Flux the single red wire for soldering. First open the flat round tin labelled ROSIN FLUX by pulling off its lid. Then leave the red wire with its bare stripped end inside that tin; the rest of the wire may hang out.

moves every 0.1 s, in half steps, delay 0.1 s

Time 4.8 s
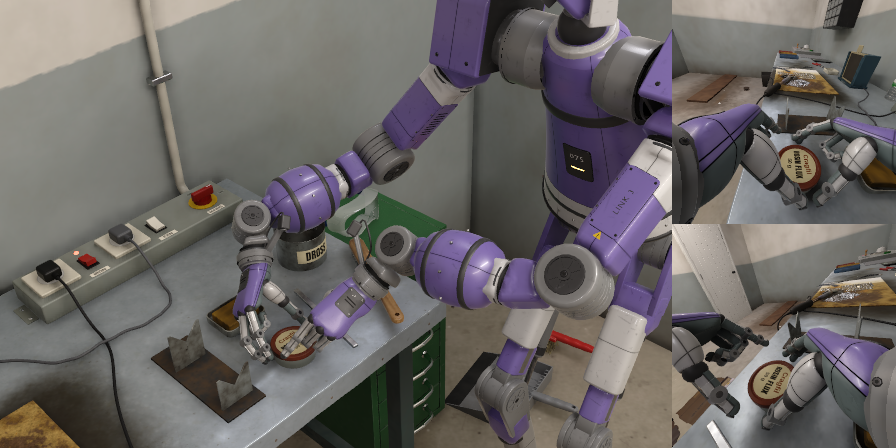C535 R461752530556571457441497419093t515493624i523601625m506601626r490540566e510709607 L470745524446579529551503586069t515511623i515396624m506456574r490459566e571698491

R509512495t500505500i500495500m500496500 L494514504
R503506497i500495500 L494512504
Rt500504500i500495500m500495500 L492512503e493496506
Rt500504500i500495500 L494512504
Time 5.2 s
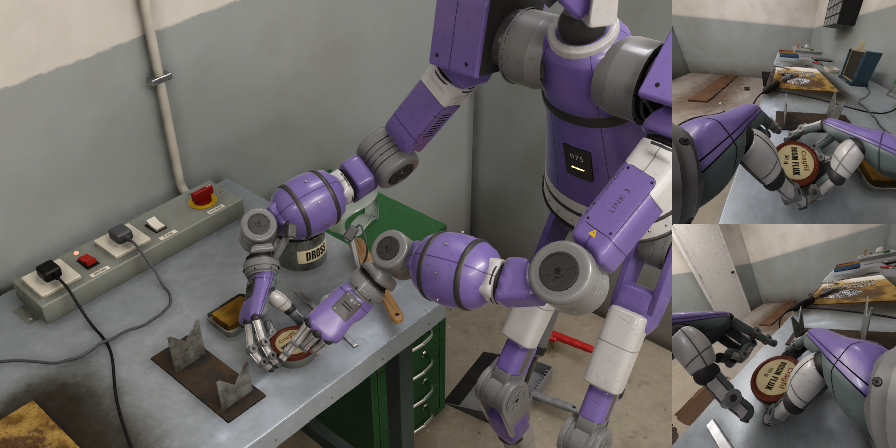C535 R463756528556571456441497420085t515498625i523595625m507599625r490540566e511710607 L469749525446579528550504586069t515511623i515396624m506456574r490459566e570699494

Rt500505500i500495500m499495500 L493512501
Rt500501500i500495500m499495500 L494512504
Rt500499500i501500500m499495500 L492512503
Ri500501500m499494500 L494510504
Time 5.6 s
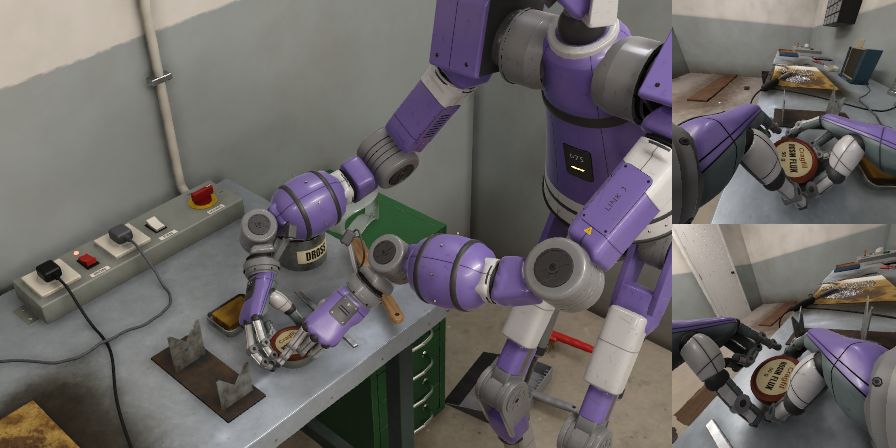C535 R463756528555571456441497420078t515501624i523591625m508597625r490540566e511710607 L467751526446579528550504586069t515511623i515396624m506456574r490459566e569699495

L496508500
Rm499494500 L497506501
Rm499494501
hold
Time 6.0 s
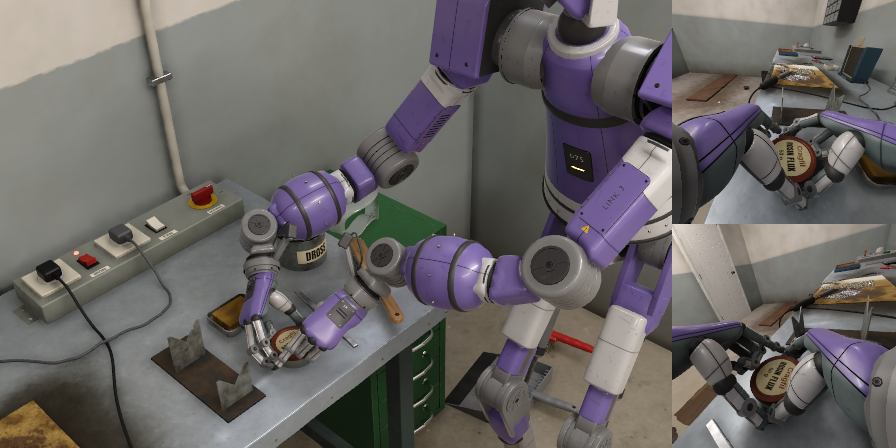C535 R463756528555571456441497420078t514499624i523592625m508594625r490540566e511710607 L467753526446579528550504586070t515511623i515396624m506456574r490459566e568699497

Rm499495500 Lt500498501i500501500
Lt500495501i500505501
Rm498495500 Lt500494501i500501500
Rm498495500 Lt500488502i500505501m500500499r500500499
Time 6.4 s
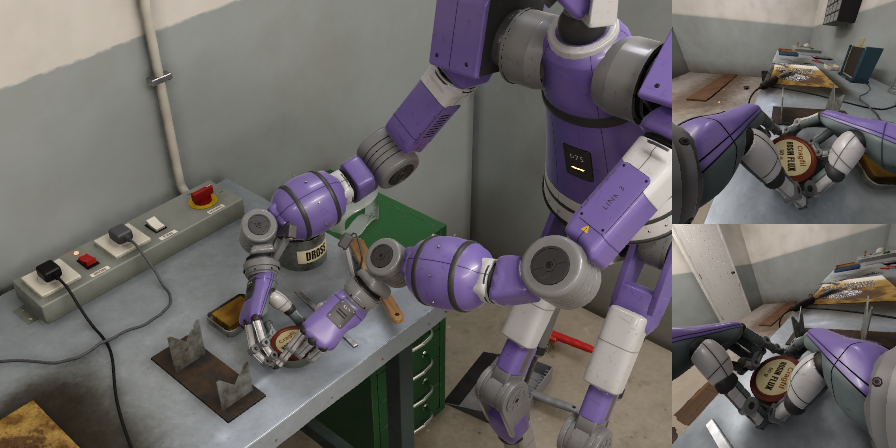C535 R463756528555571456441497420075t514500624i523591625m508591625r490540566e511710607 L467753526446579528550504586067t515510624i515400625m506456574r490459566e568699497

Lt500492502i500503501m500501500
Lt500491502i500506501m500500499r500500498
Rm499495501 Lt500496500i500497499m500500501r500501500
Lt500495500
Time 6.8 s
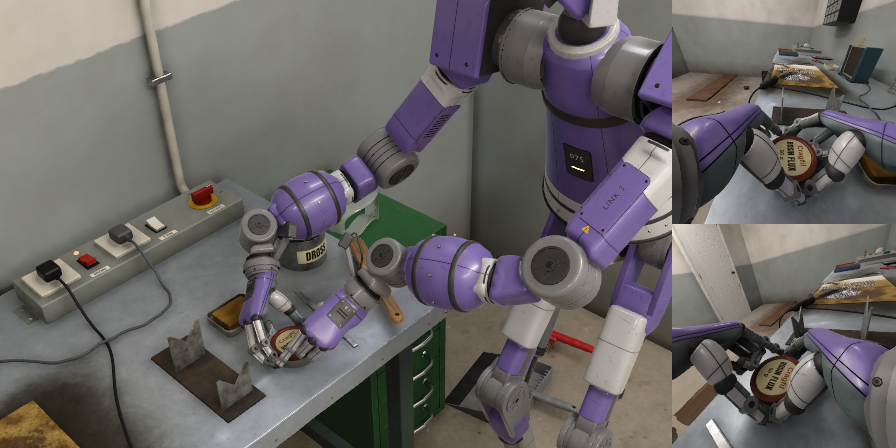C535 R463756528555571456441496420074t514501625i523591625m508590625r490540566e511710607 L467753526446579528550504586063t515506624i515401626m506456573r490459565e568699497

Rm499495500 Lt500495500r500500501
R502502501m498495500 Lt500493500
Lt500492500
Rt501500500i501499500m498499500 Lt500492500
Rt502513500i500492500m499493499r500501498 Lt500492497
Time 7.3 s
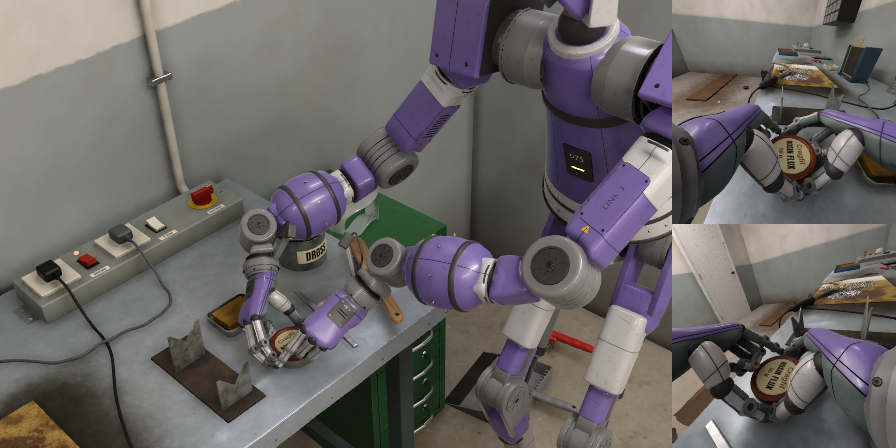C535 R463756528555571456441496420073t513502625i523592625m508588625r490540566e511710606 L467753526446579528550504586059t515501624i515397624m506456574r490460566e568699497

Rt503527499i500486500m499486498r500500497 Lt500492494
Rt503534496i499480500m498481497r500500497 Lt501488499i500511503m500500499
Rr500500497 Lt501492504m500500498r500500498
Rt503533495i500478499m498479496r500500497 Lt501492502i500512502m500500499r500500499
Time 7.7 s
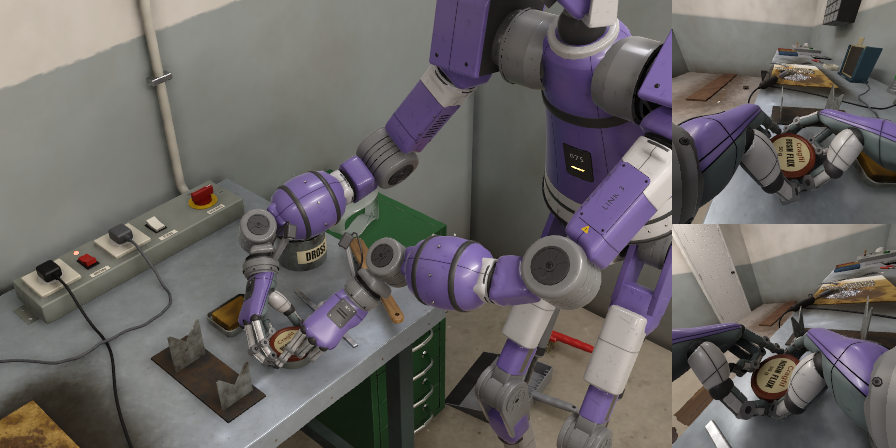C535 R463756528556571456441497420068t513507625i522591625m508588625r490540563e511710606 L467753526446579528550504586053t514495622i515399625m506456574r490460566e568699497

Ri500478499r500500497 Lt501490498m500500499r500500499
Rt505533495r500500497 Lt501488497m500500498r500500499
Li501510502r500500498
Rr500501497 Lt501490498i501512502m500500498
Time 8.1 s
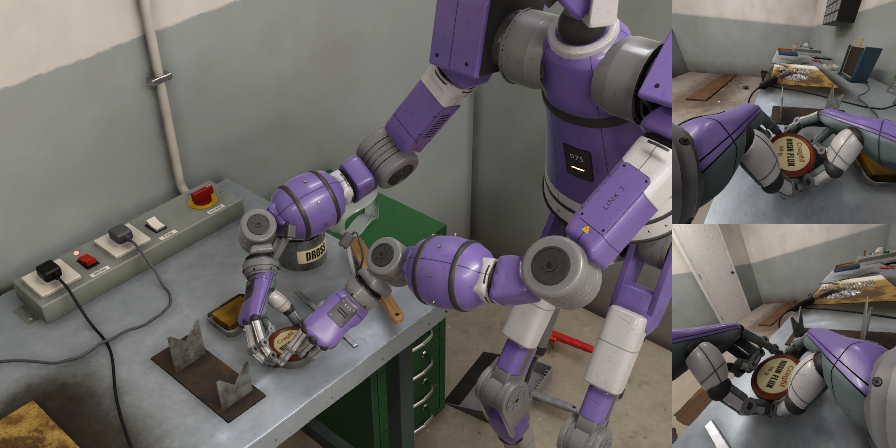C535 R463756528555571456441497420067t513507625i523591625m507587625r490540559e511710606 L467753527446579528550504586050t515493623i514401625m506456572r490460564e568699497

L495502496500500500500t501490498i501514502m500500498r500499498
L495500496503500499500t501489498i501515502
Rr500501499 L495498496505500498500t501487498i501515502m500500498r500499498
L495498496508500497500t501486498i501516502
L495498496508500497500t502485498i501518502
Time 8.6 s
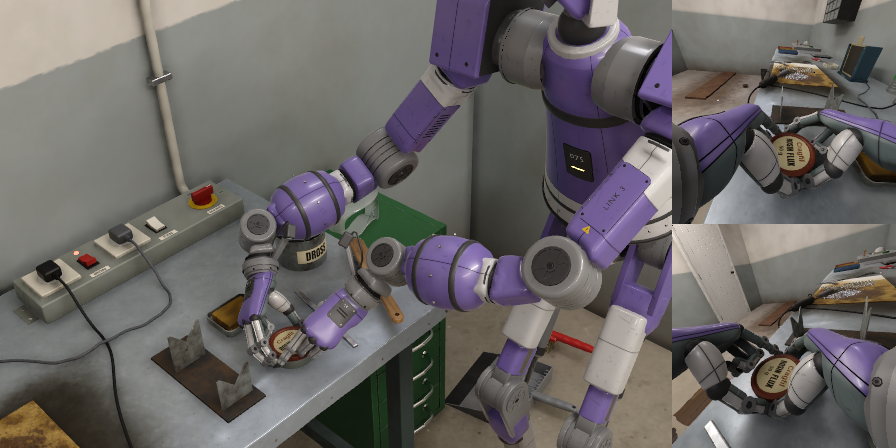C535 R463756528555571456440497420067t514507625i522591625m507587625r490542557e511710606 L467753527446579530551501586049t514493623i514402626m506456569r490459561e569699497

L495498496506500496500t503484497i501519502m500500499r500500499
R504502502500498500500t501533495r500501499 Lt503483497i501521502
L495500496503500499500t503482497i501522502m500500499r500500499
Lt504482496i501523502
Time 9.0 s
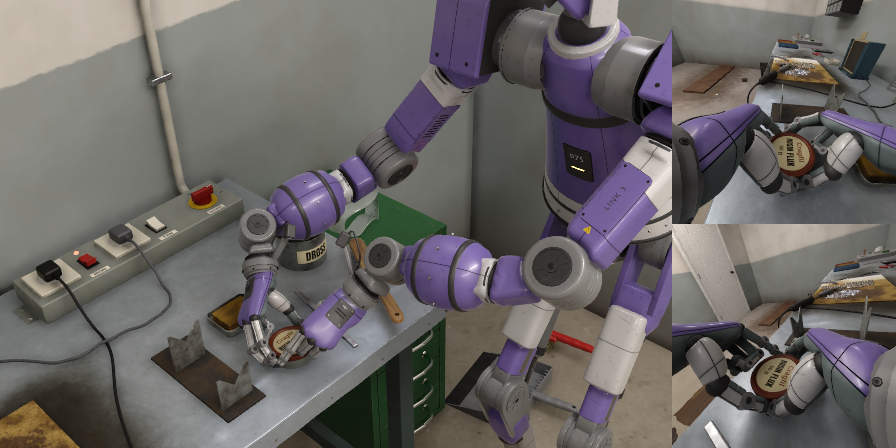C535 R463756528556571456440497420068t516506625i522591625m507587625r490542556e511710606 L467752527448579533551497586048t513492623i514402626m506456568r490458560e568698496

Lt504480496i501525502m500500499r500500499
Rt499533495m499480497 L497500497t504479495i501526501
Rt501550487i500469497m499472493 L495500496501498498500t504478495i501527501
Rt502554484i500466496m499470492 L494500493503498497500t505477495i502529501
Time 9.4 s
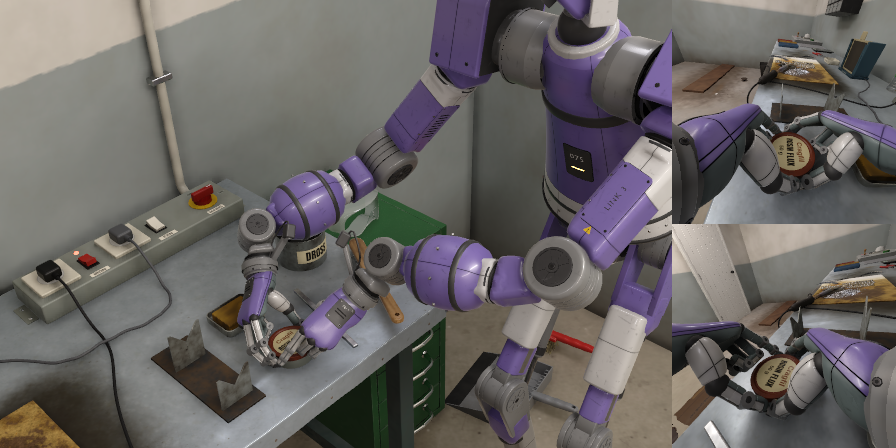C535 R463756528556571456441497420068t515506625i522591625m507587625r490543555e511710606 L467752527448579534551497586047t514491623i514402625m506456567r490458559e569698496

Rt503555484m498469492 Lt504476495i502530501r500500501
R506502500t503554483 Lt505475494i502531501
L496498494503500497500t505473494i502532501
Rt502554483 L496498494506500496500t506472493i502533500
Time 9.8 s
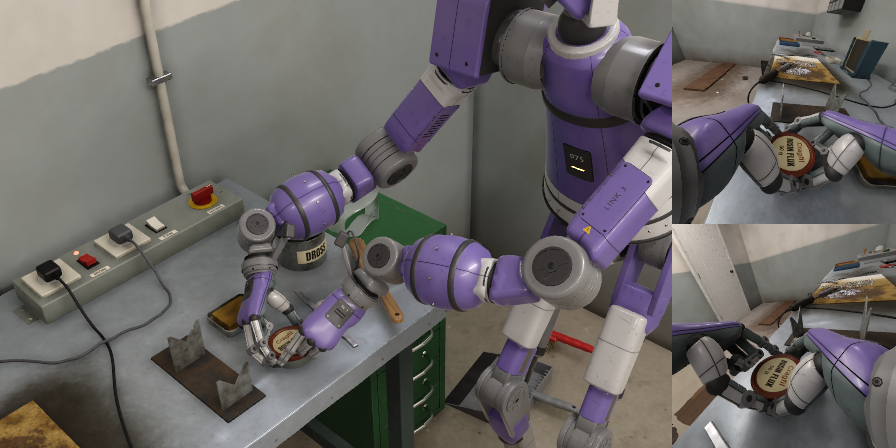C535 R462756528556571457440498420067t515507625i522591625m507587625r490543555e510710606 L467752526449579534550495586047t513492624i514403626m506456567r490458560e568698496

L493496495508500497500
L494498493509500495500t505470493i502535500r500500499
Rm499467491 L494498493509500495500t503469492i502536499
L495498491509500495500t502467491i503537499
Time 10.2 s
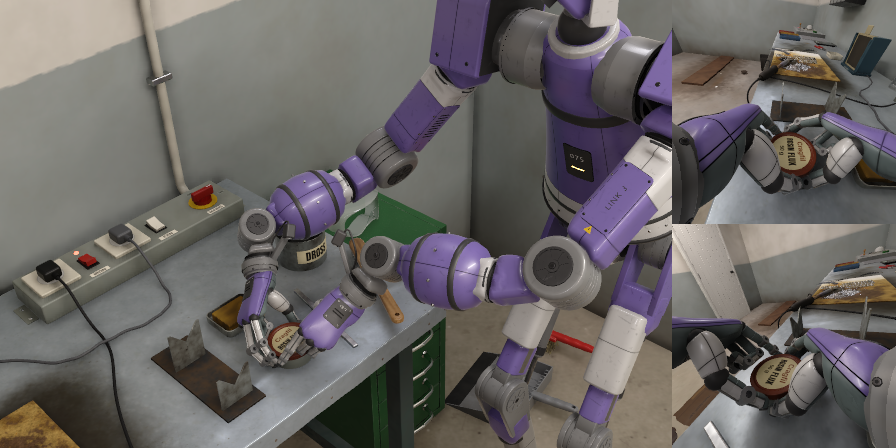C535 R462756528555571456440497420066t511508624i522590625m507588625r490543555e511710606 L467751527451579538550490586047t517492624i514404626m506456567r490458559e568698495

L496500494508500497500t502466491i504538499
L496500494t502465490i504540498
hold
Rt507554483i499468496 Lt502463490i504542498m500500499
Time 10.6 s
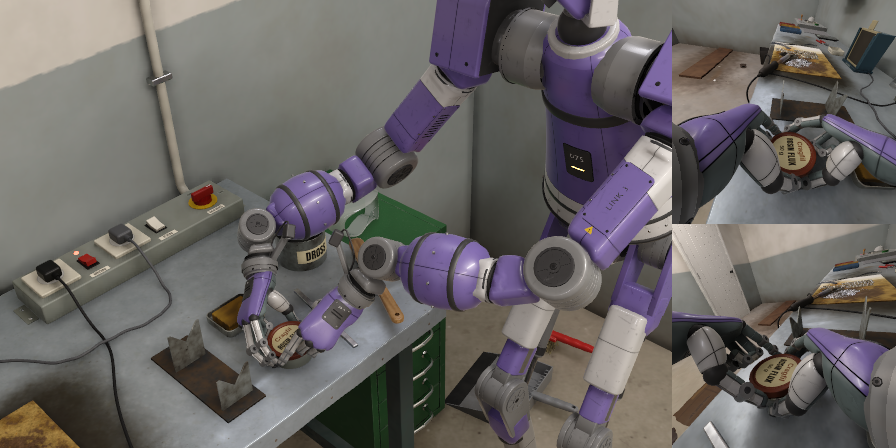C535 R462756528555571456440497420065t511508624i523589625m507587625r490543555e511710606 L467751527453578541550485585047t516492624i513404626m506456567r490458559e568697494

L496502494t502463489i504543497
Rt506547488i499473497m499473494 Lt503461489i505544497m500499499r500499499
Rt505537493i500478499m499478496 Lt502465490i504540498m500499498r500499498
Rt502519499i500490500m499489499 Lt501471493i503534500m500499498r500499498
Rt499500500i500500501m500499500 Lt501475494i503528501m500500498r500499498
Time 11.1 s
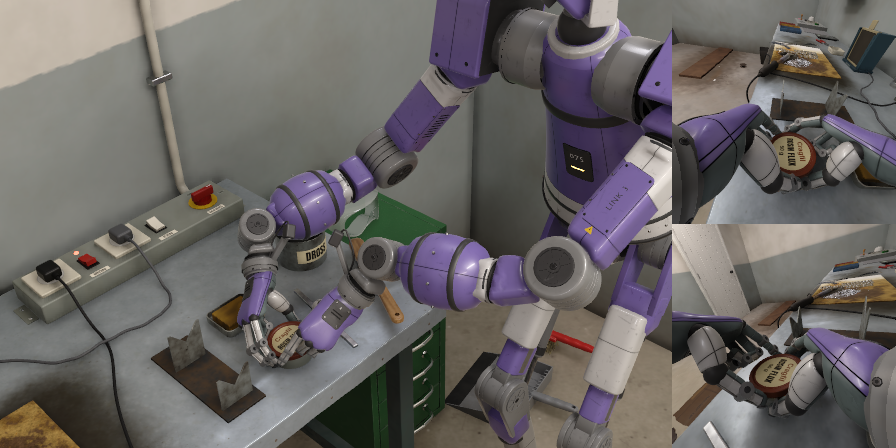C535 R462756528555571456440497420066t513507625i522589625m508588625r490543555e511710606 L467751526453578541550485585047t515492624i514404626m506455565r490458558e568697494

Rt499500500i500501500m500501500 Lt501479495i503525501
Rt499499499i501501500m500501500 Lt501481496i502523502
Rt499499499i501499500m500502500 Lt502484496i501522502
Rt499498500i501500501m500503500 Lt503486497i501521502
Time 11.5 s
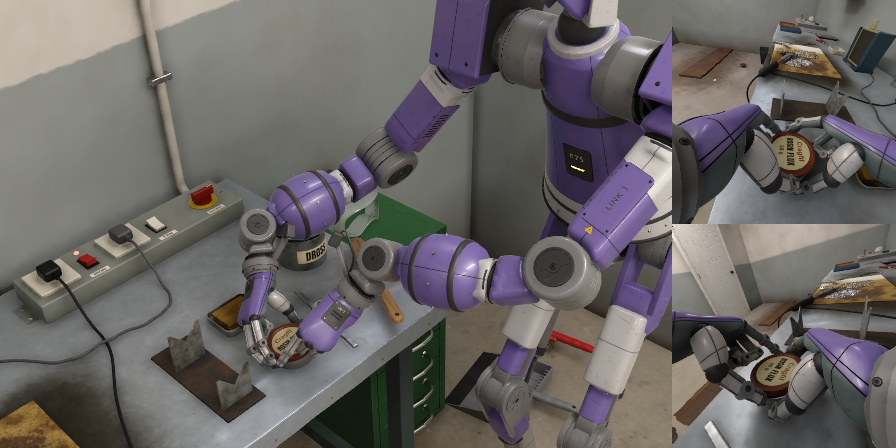C535 R463756528556571456440497420072t512505624i522594624m508590625r490543555e511710606 L466751526453578541550485585047t513491623i515402625m506455563r490457556e568697494

Rt501491499i501505501m499509500r500498504 Lt503488497i501520502
Rt503485499i502507501m499516500r500497506 Li501520502
Rt503483498i503506500m498520499r500497507 Lt501489497i501519502
Rt502492500i504505499m498516499r500499506 Lt500490497
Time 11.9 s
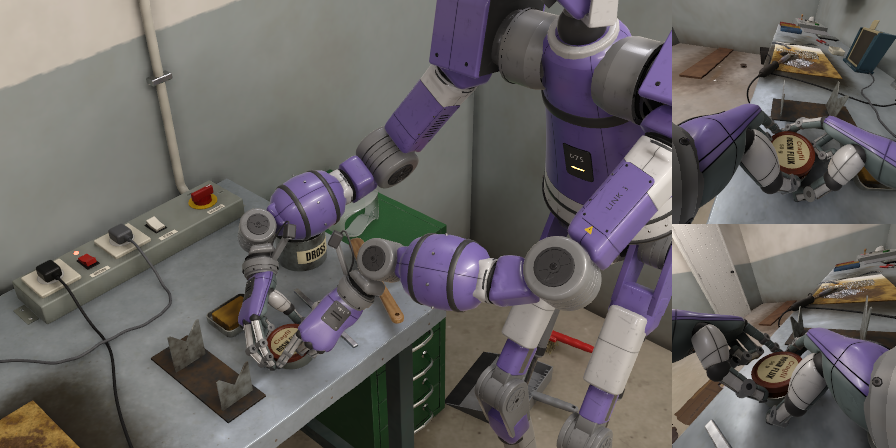C535 R463756528556571456441497420090t513496624i521603624m508599625r490541559e511710606 L466751526453578541550485586047t515490623i514401625m506455563r490457556e568697494

Rt501499500i503501499m498509499r500500504
Rt500503501i502498500 Lt500491498i502519503
Ri500497501m499500500r500501502
Rm499497501
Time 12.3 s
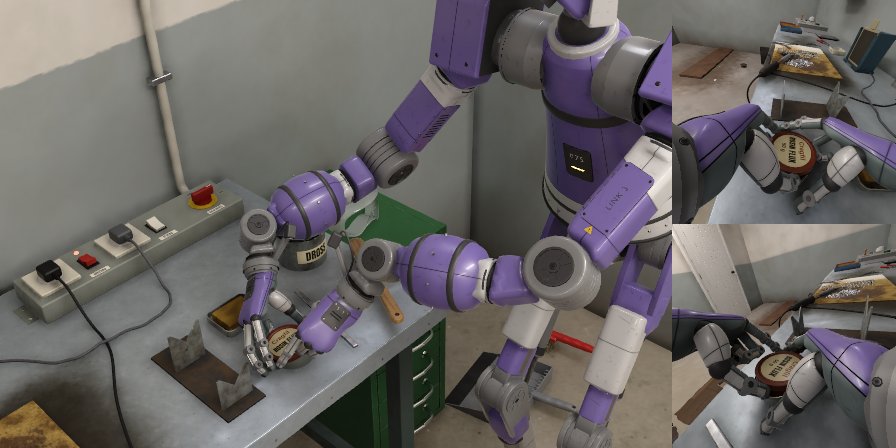C535 R463756528556571456441497419096t515489623i525608623m506615624r490540565e511710607 L466751526453578541550485586045t515488623i514401625m506455563r490457556e568697494

Ri499495502m500496501r500500501
Ri499493502m500495501
R496496505i499492502m500494501 L499498502498500499500t498491498
R486488512i500491503m500495501 L501494503496500500500
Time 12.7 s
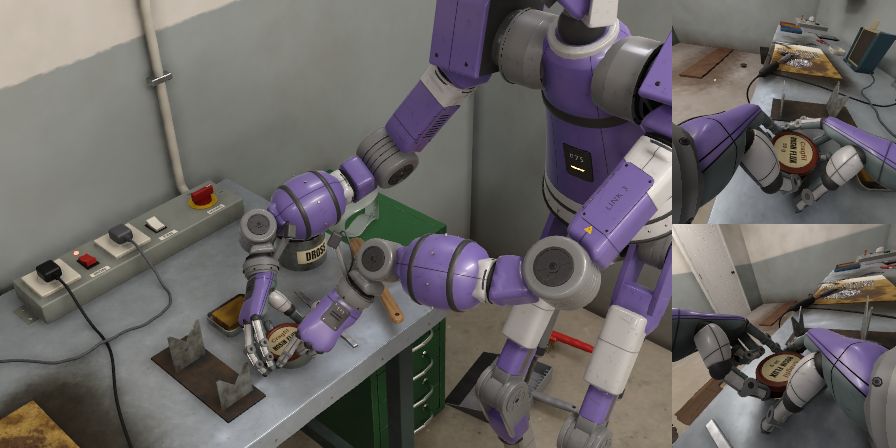C535 R463756528556571456441497419096t515490624i524607623m506611625r490540566e511710606 L466751526453578541550485586046t516489623i514403626m506455563r490457556e568697494

R477482519i500490503 L499488502494500504500e498494495
R474480520i499491502m501499500 L500484500491500507500
R480486516i499493502m501499500 L501480498489500506500
R490492509m501498499 L501474498486500507500
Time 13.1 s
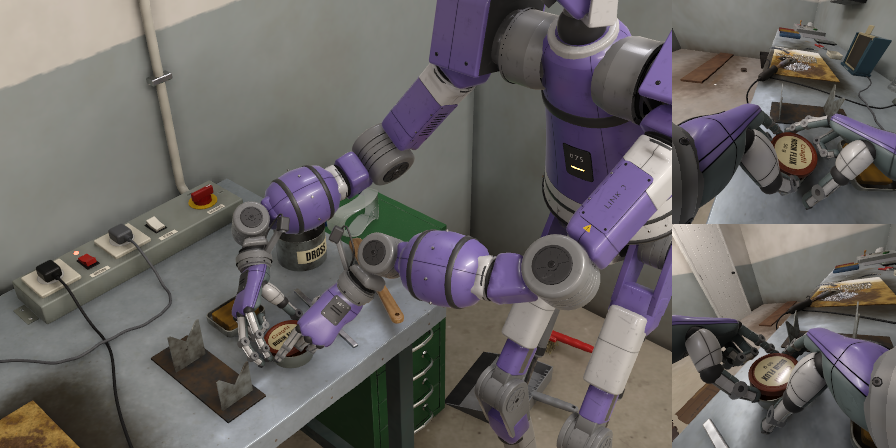C535 R460753531556571457441497419096t515490624i524599626m506607626r490540566e509708607 L466749527451578538550490586046t514490623i516403626m506455563r490457556e567696494

Ri499495501m500497500 L501470498487500505500
R500500500m500498500 L502470501489500506500t502490498i500515502
Ri500498500 L500474500
L499482502
